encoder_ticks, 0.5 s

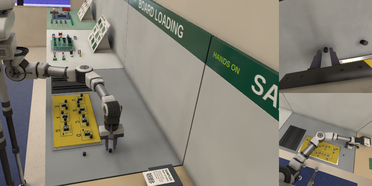R joints 13 91 91 70 89 89 7, 663 -467 880, 0 1 -100, -100 0 0, 27. Torso joints 624. Base. Camera 439 -1419 1729, 30 82 -48, 95 -29 9
2196,3079,3085,2844,3065,3066,2127,27,624,0,0,2048

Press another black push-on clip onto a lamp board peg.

2197,3069,3092,2844,3071,3056,2126,0,624,0,0,2048
